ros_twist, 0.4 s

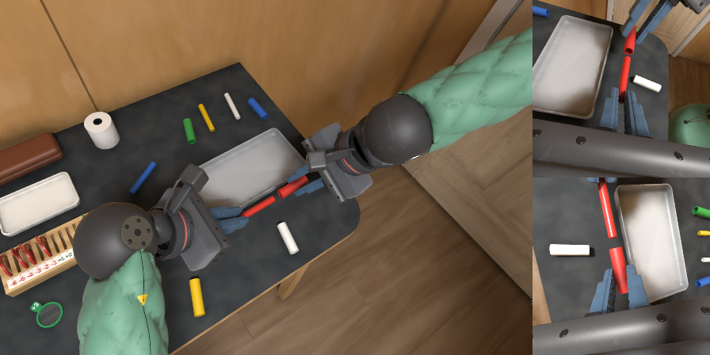R 598 -576 898, 49 1 -87, 68 -63 38, 16. L 687 -486 901, -53 -56 -64, -73 69 0, 10. Camera 632 -264 1419, 4 -51 -86, -98 -20 8

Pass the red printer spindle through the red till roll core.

right_twist: {linear: {x: 0.002, y: -0.001, z: 0.000}, angular: {x: 0.00, y: 0.00, z: 0.00}}
right_gripper: {position: 0.000}
left_twist: {linear: {x: -0.017, y: -0.016, z: 0.002}, angular: {x: 0.00, y: 0.00, z: 0.02}}
left_gripper: {position: 0.000}
